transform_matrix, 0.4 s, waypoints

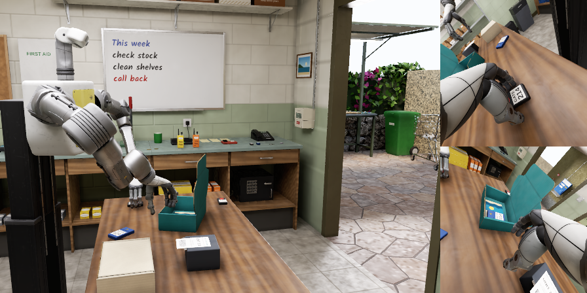R 434 -118 153, 5 7 -100, 60 80 8, 66, tips 12 9 134, 25 92 135, 7 92 135, -12 92 131. L 215 328 16, 0 0 -100, -21 98 0, 69, tips 12 -8 134, 25 -94 136, 7 -92 135, -11 -93 132. Base. Camera 686 -1429 619, -2 98 -17, 100 2 0
right matrix: -0.802 0.595 0.046 0.434 0.597 0.799 0.066 -0.118 0.003 0.080 -0.997 0.153; gripper: 0.066; thumb: 0.012 0.009 0.134; index: 0.025 0.092 0.135; middle: 0.007 0.092 0.135; ring: -0.012 0.092 0.131
left matrix: -0.977 -0.211 0.001 0.215 -0.211 0.977 0.003 0.328 -0.002 0.002 -1.000 0.016; gripper: 0.069; thumb: 0.012 -0.008 0.134; index: 0.025 -0.094 0.136; middle: 0.007 -0.092 0.135; ring: -0.011 -0.093 0.132
base: 0.000 0.000 0.000

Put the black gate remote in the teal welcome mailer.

right index: 0.025 0.091 0.135; middle: 0.007 0.091 0.135
left matrix: -0.977 -0.212 0.001 0.216 -0.212 0.977 0.003 0.329 -0.002 0.003 -1.000 0.016; gripper: 0.060; thumb: 0.013 -0.014 0.134; index: 0.025 -0.087 0.135; middle: 0.007 -0.088 0.135; ring: -0.011 -0.088 0.132
